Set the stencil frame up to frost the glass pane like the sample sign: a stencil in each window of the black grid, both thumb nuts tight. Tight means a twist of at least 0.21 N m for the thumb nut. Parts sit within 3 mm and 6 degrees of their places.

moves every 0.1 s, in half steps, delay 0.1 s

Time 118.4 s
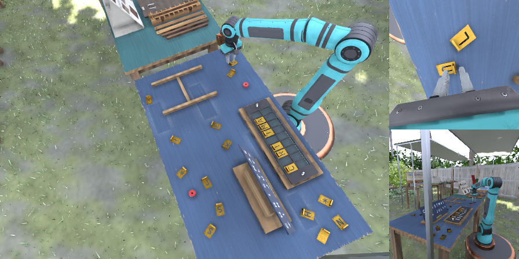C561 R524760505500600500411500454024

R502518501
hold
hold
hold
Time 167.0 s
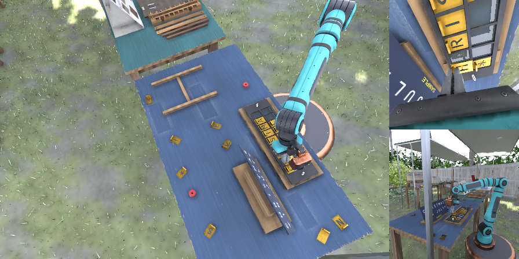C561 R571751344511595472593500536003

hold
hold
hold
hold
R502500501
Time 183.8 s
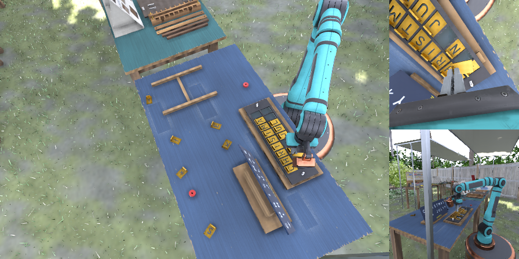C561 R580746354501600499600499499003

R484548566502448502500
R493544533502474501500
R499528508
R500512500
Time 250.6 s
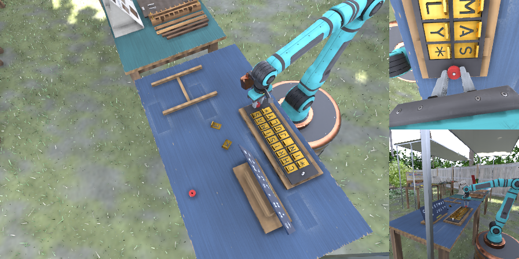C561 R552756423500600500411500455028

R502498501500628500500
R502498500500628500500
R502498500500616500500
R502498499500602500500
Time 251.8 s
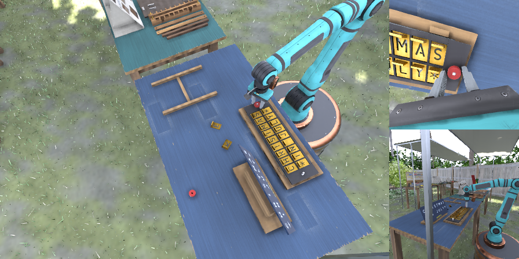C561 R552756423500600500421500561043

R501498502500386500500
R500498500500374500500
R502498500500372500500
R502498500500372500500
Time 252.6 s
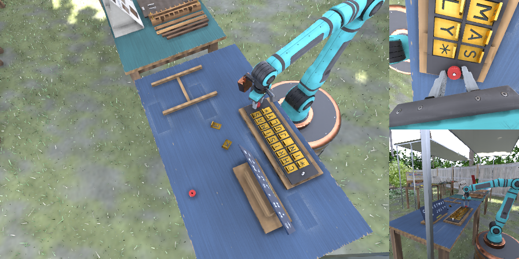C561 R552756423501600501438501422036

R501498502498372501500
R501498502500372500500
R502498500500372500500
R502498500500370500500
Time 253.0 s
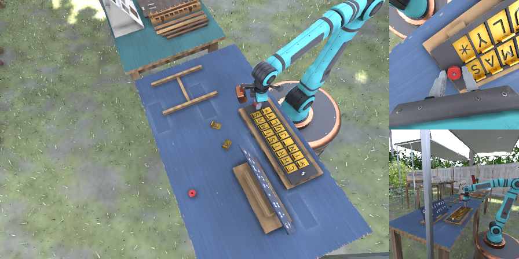C561 R552756423500600500516500401036

R502498501500370500500
R501498503500372500500
R502498501500372500500
R501498502499372498500
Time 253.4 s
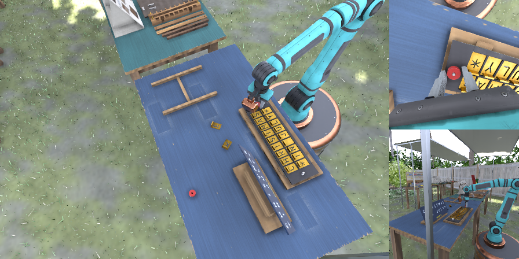C561 R552756423500600501583500445036

R501500502499370498500
R501500502500370500500
R502498500500372500500
R502498500500372500500
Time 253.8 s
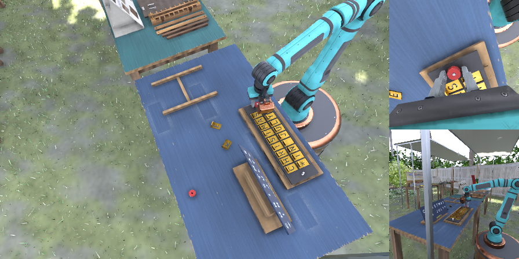C561 R552757423500600500597500524036

R502498501500372500500
R502498501500370500500
R501498501500370500500
R501498502500372500500
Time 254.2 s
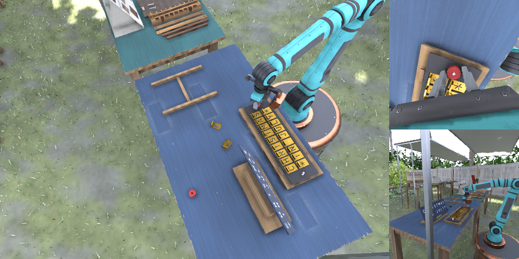C561 R553756423500600500548500588036

R501498502500384500500
R500498502502400500500
R500498500502434500500
R500498500500468500500
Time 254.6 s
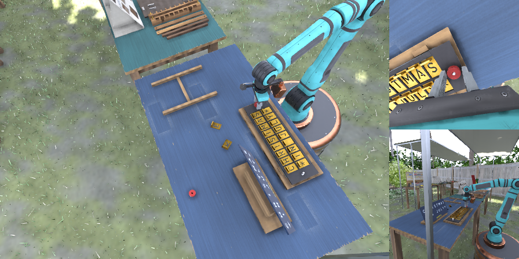C561 R552756423500600500478500598036

R502498501
R504498501500500500500
hold
R502498501500502500464
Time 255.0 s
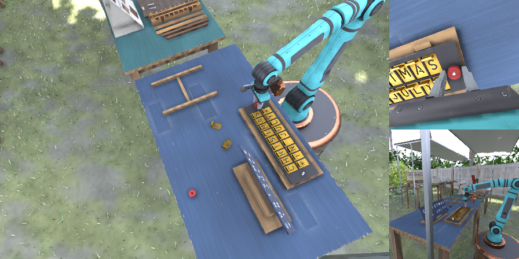C561 R553756423500600500471500596036

R499498502500524500500
R499498502500552500500
R500498500500586500500
R500498500500610500500
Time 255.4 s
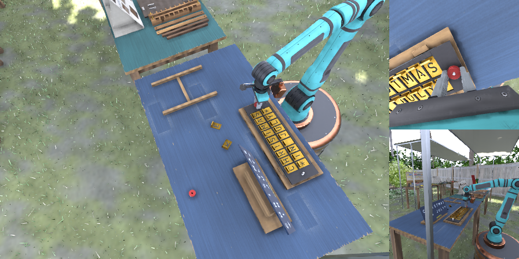C561 R552757423500600500490500600028

R500498500500626500500
R500498502500630500500
R501498502500630500500
R501498502500630500500
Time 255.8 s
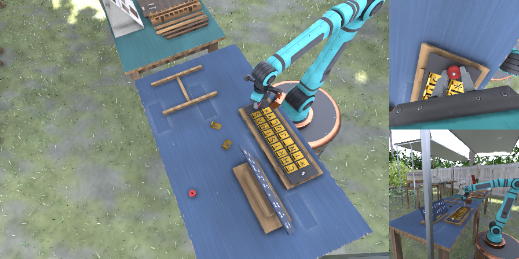C561 R552757423500600500563500577028

R501498501500630500500
R502498501500630500500
R501498503500628500500
R502498502500628500500
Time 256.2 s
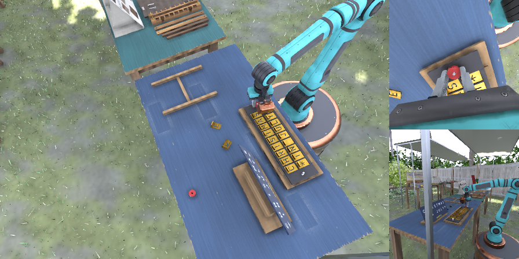C561 R552757423500600500600500505028

R502498502500628500500
R502498501500630500500
R504498503500630500500
R504498502500630500500
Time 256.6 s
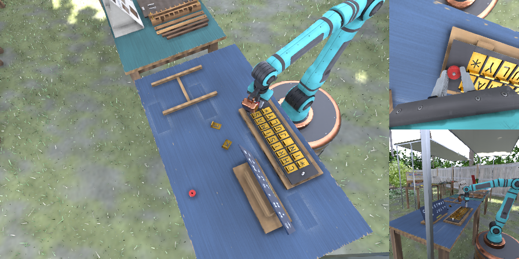C561 R552757423500600500572500430028

R503498503500628500500
R504498502500628500500
R504498501500628500500
R504498500500628500500
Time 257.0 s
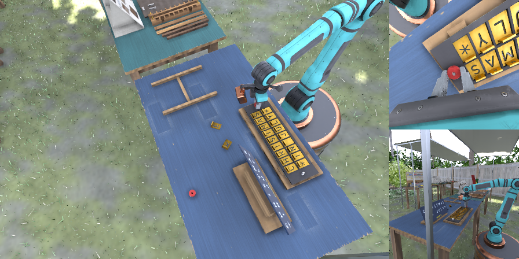C561 R552757423500600500497500400028

R504498501500630500500
R504498501500630500500
R504498500500630500500
R503498500500628500500
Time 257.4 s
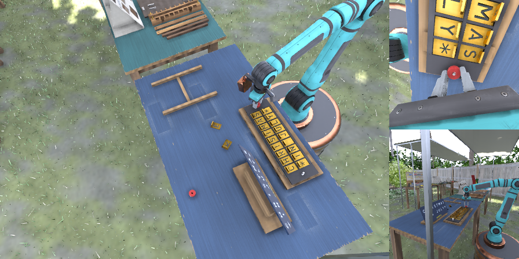C561 R552757423500600500424500435028

R503498500500628500500
R503498499500628500500
R502498498500628500500
R502498500500620500500
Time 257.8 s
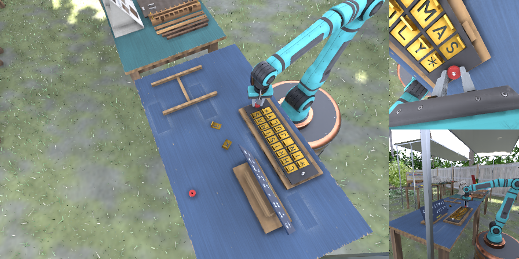C561 R552757423500600500401500511028

R502498500498606500500
R502498499498574501500
R502498499500538500500
R502498499500512500500
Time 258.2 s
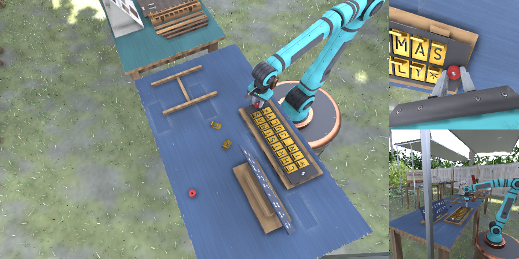C561 R552757423500600500425500566028

hold
hold
R501498499499470501514
R501498499499438501508
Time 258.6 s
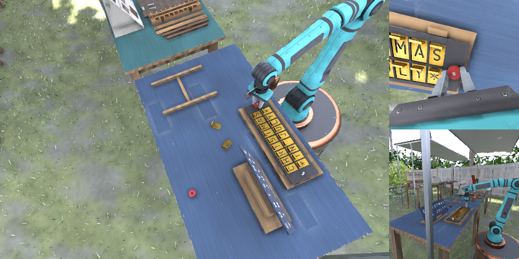C561 R552757423500600500426500567028

R503498500500404500500
R501498502500386500500
R501498502500374500500
R500498502500372500500
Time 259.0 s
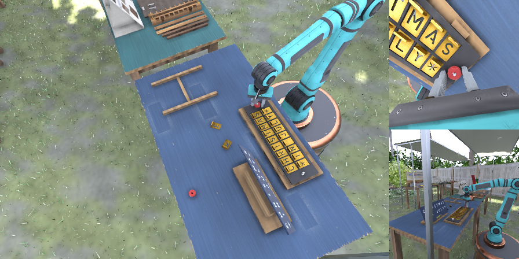C561 R552757423500600500401500513036

R502498502500370502500
R502498500500370502500
R502498501499370502500
R502498501500372500500
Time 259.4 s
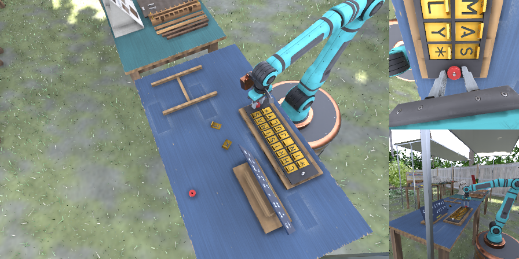C561 R552757423500600500424500435036

R501498501500372500500
R501498502500372500500
R503498501500372500500
R502498502500370500500
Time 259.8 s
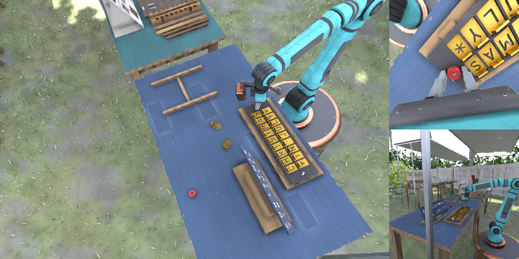C561 R552757423500600500496500400036

R502498502500370500500
R502498501498370499500
R502498501498372499500
R502498501500372500500
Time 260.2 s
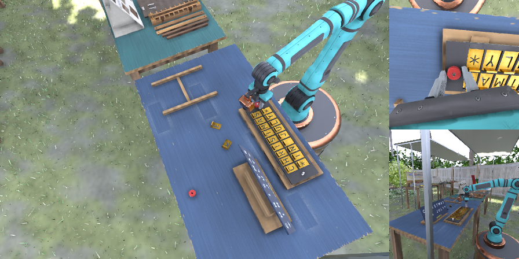C561 R552757423500600500571500430036

R501498502500372500500
R501498502500372500500
R501498502500370500500
R500498500500370500500
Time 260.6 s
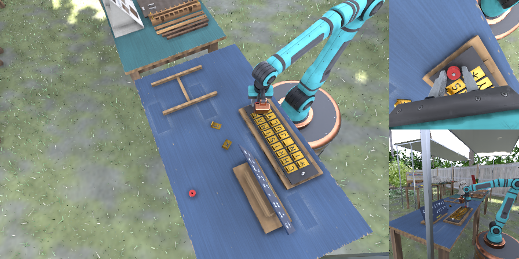C561 R552757423500600500600500504036

R502498500500370500500
R502498501501372498500
R502498501501372498500
R500498500500372500500
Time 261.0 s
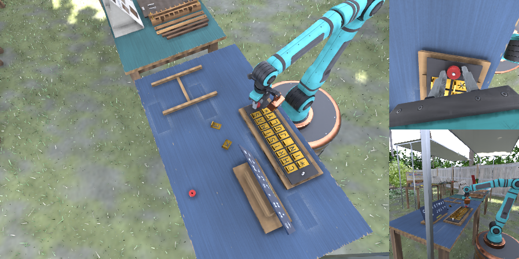C561 R553757423500600500564500577036

R500500500500372500500
R501498502500382500500
R502498502500398500500
R502498502500434500500
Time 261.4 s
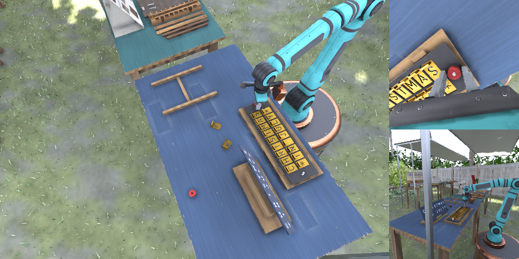C561 R552757423500600500491500600036

R502498500500468500500
hold
hold
hold
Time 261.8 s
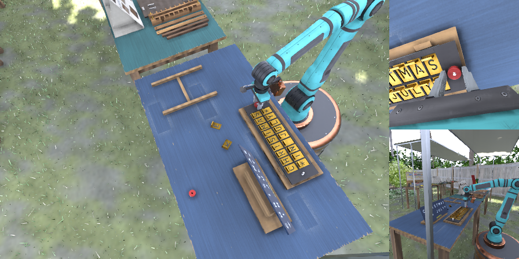C561 R552757423500600500470500595036

R501498503500530500464
R501498503500560500500
R501498502500594500500
R502498500500614500500
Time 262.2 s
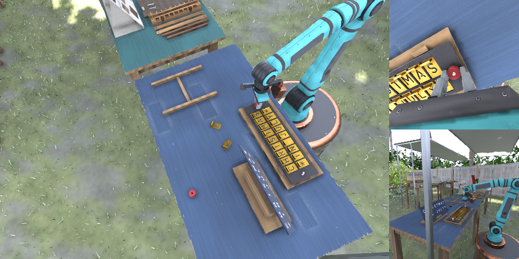C561 R552757423500600500492500600029

R502498500500626500500
R502498502500630500500
R503498501500630500500
R501498502500630500500
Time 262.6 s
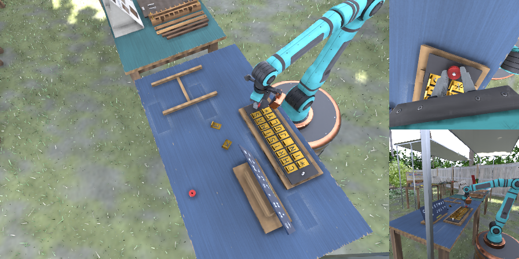C561 R552757423500600500566500575029

R501498501500628500500
R502498501500628500500
R502498501500628500500
R502498500500630500500
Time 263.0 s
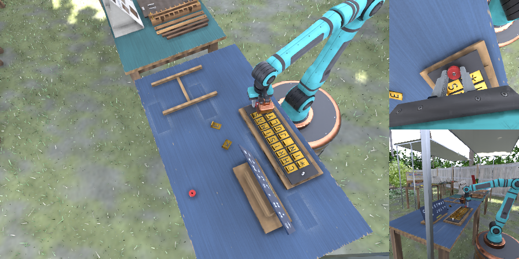C561 R552757423500600500600500502029

R502498502500630500500
R502498501500630500500
R503498501500628500500
R503498500500628500500
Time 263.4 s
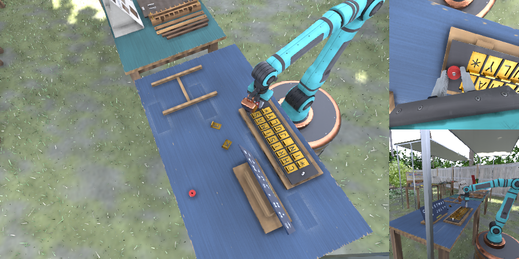C561 R552757423500600500569500428029

R502498501500630500500
R504498502500630500500
R504498501500630500500
R502498500500628500500
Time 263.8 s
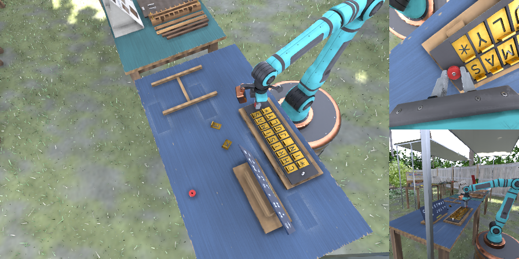C561 R552757423500600500493500400029

R502498502500628500500
R503498501500630500500
R503498501500630500500
R503498500500630500500
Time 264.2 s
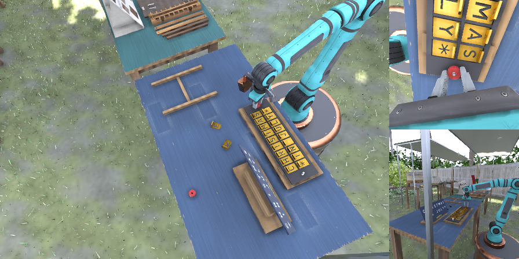C561 R552757423500600500422500437029

R503498499500628500500
R502498501500628500500
R502498500500628500500
R502498500500618500500
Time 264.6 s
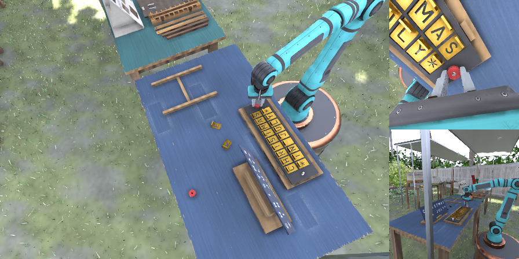C561 R552757423500600500401500515029

R502498500500602500500
R503498501500568500500
hold
hold
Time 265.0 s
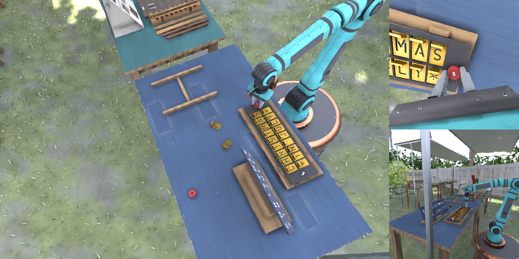C561 R552757423500600500426500567029

hold
R503498500500474500515
R503498500500444500507
R503498500500410500500
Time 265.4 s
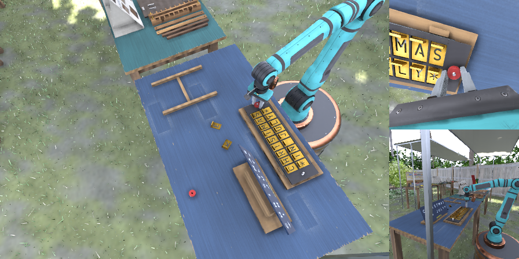C561 R552757423500600500421500561041

R501498502500392500500
R501498502500380500500
R501498502501378502500
R502498500500376502500
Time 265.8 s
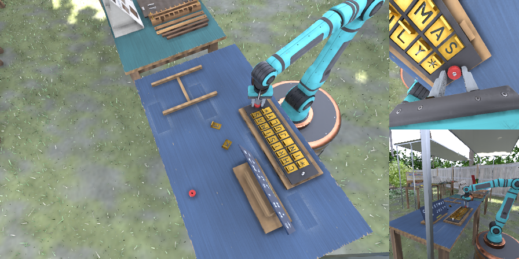C561 R552757423501600500400501497036

R502498500500376502500
R502498501500376500500
R502500501500376500500
R501498501500378500500
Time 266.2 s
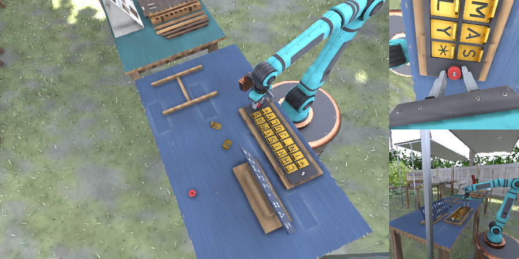C561 R552757423500600500432500426036

R501498502500378500500
R501498502500378500500
R501498502498376501500
R502498502498376500500
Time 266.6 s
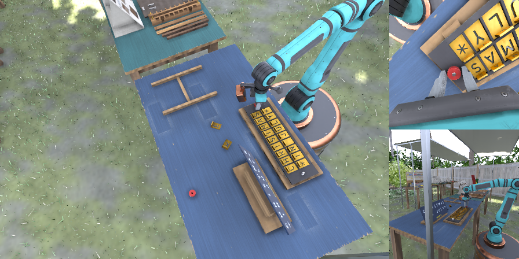C561 R552757423500600501504501400036

R502498500498376500500
R502498501500376500500
R500498500500380500500
R501498501500392500500
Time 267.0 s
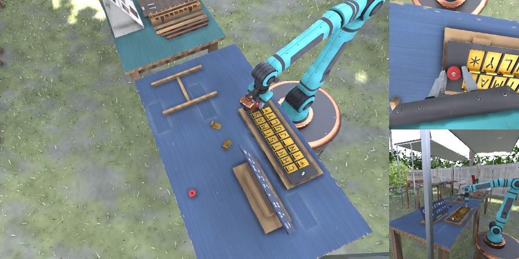C561 R552757423500600500575500433036

R501498502500412500500
R501498502500446500500
R501498502500476500500
hold
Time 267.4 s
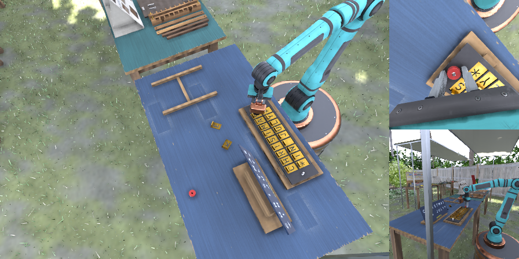C561 R552757423500600500597500477036

hold
hold
R502498500500526500464
R502498500500556500500
R502498501500590500500
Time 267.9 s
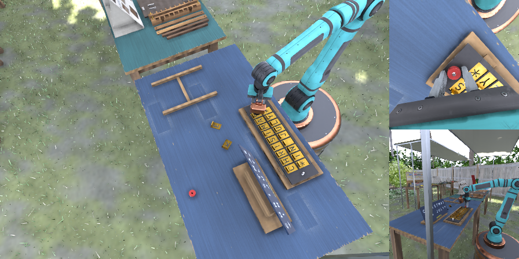C561 R552757423500600500597500475032

R503498501498610501500
R503498501498620501500
R503498500500624500500
R502498501500624500500
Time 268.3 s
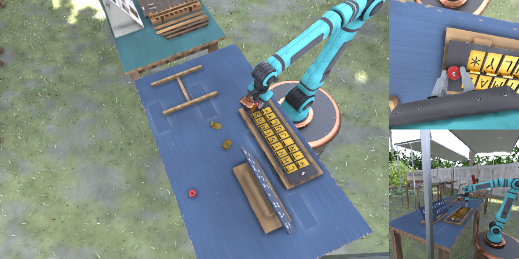C561 R552757423500600500563500422029

R502498501500624500500
R502498501500624500500
R502498500500622500500
R502498502500610500500
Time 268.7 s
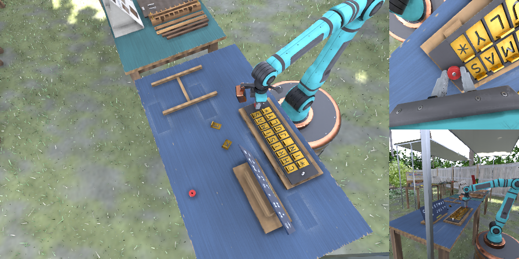C561 R552757423500600500488500401029

R503498501500594500500
R503498501500578500500
R503498500500568500500
R503498500500562500500
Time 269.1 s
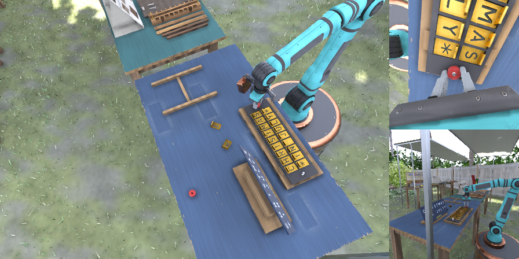C561 R552757423500600500431500427029

R502498501500562500500
R502498501500562500500
R502498501500562500500
R502498501500562500500
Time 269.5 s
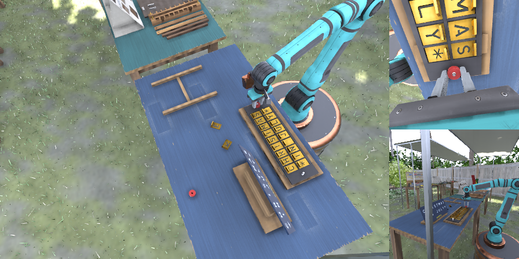C561 R552757423500600500408500460029

R502498501500560500500
R502498500500542500500
hold
R502498502500506500500
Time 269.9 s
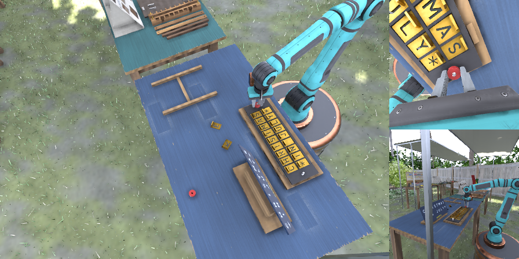C561 R552757423500600500400500494029

hold
hold
R502498502500514500500
R502498502500524500500
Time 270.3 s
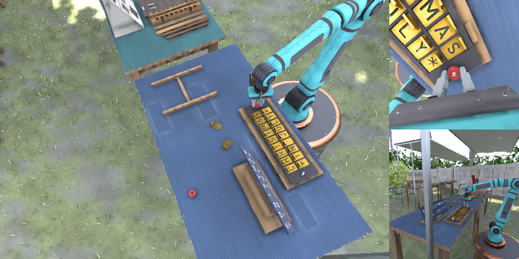C561 R552757423500600500400500496028

R502498502500522500500
hold
hold
hold
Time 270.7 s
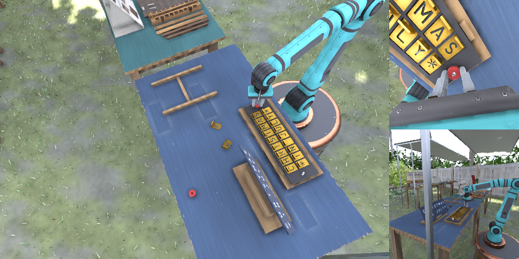C561 R552757423500600500400500506028

R502498502500504500514
hold
R502498500500502500500
hold
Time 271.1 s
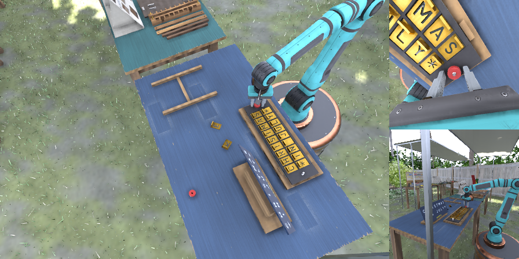C561 R552757423500600500400500507042

R502488500
R500472500
R489448487500496500500
R471426462500492500500
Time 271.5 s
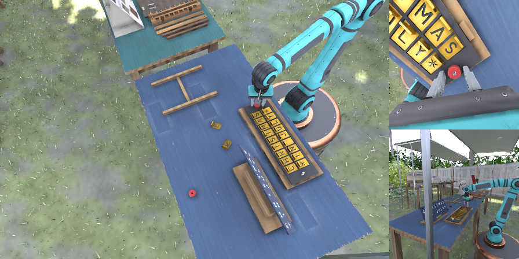C561 R552755423500600500400500508042

R447428430500484500500
R426448402500478500500
R413472387500474500500
R409484379498474500500
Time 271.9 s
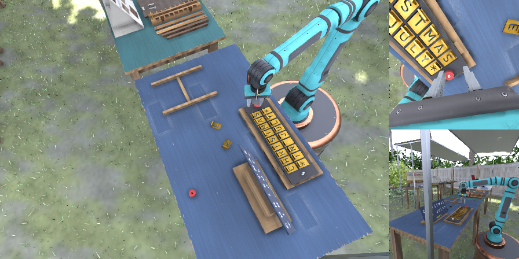C561 R544743412500600500400500499042

R408486379498474500500
R409486379498474500500
R407486378498474500500
R408488378498476502500
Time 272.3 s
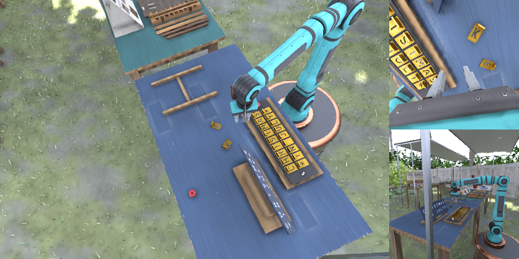C561 R527741390500600501402500482042

R408492379498476502500
R408496379499476502500
R409502379500474500500
R409506379500474500500
